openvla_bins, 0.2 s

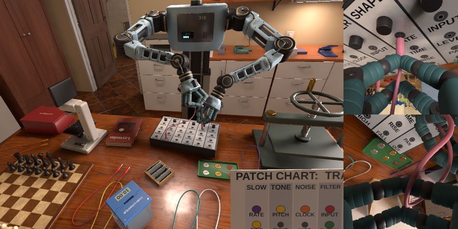R 117 -25 810, 37 93 6, 81 -35 46, 0, tips 19 -3 109, 19 6 109, -19 4 110, -19 -5 109. L 148 35 903, -48 87 13, 59 42 -69, 0, tips 18 5 128, 19 -6 129, -19 -5 131, -19 4 131. Base. Camera 1402, -5 -83 -56

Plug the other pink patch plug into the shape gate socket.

128 129 128 128 128 128 0 128 128 128 128 128 128 128 128 128 128 128 128 127 125 125 128 128 128 24 128 148 137 128 100 143 128 98 144 128 158 144 128 128 128
